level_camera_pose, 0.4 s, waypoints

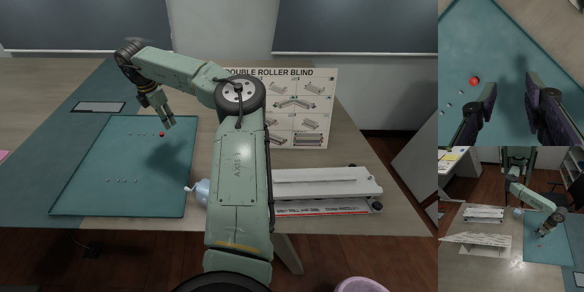R -191 468 607, 18 97 14, 67 -1 -74, 34. Base. Head 2 45. Camera 1346, 0 70 71, 100 0 0
R452617402518597514567499426034 B500500500 E500500

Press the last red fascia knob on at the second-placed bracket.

R437627413521596518566500425034 E501500
